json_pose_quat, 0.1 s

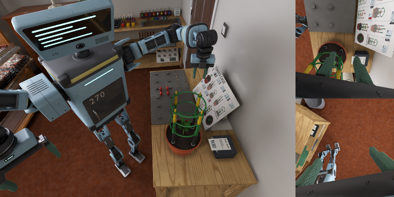R 374 -376 559, 3 0 -100, 0 -100 0, 110. L 435 399 435, 1 -1 -100, 83 55 0, 42. Base. Camera 730 -242 973, -53 45 -72, 71 70 -9
{"right": {"position": [0.374, -0.376, 0.559], "rotation": [0.001, -1.000, 0.000, -0.017], "gripper": 0.110}, "left": {"position": [0.435, 0.399, 0.435], "rotation": [0.005, 0.472, 0.881, -0.002], "gripper": 0.042}, "base": [0.000, 0.000, 0.000]}

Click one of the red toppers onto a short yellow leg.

{"right": {"position": [0.374, -0.376, 0.558], "rotation": [0.000, -1.000, 0.000, -0.017]}, "left": {"position": [0.397, 0.427, 0.411], "rotation": [0.001, 0.476, 0.879, -0.005]}}
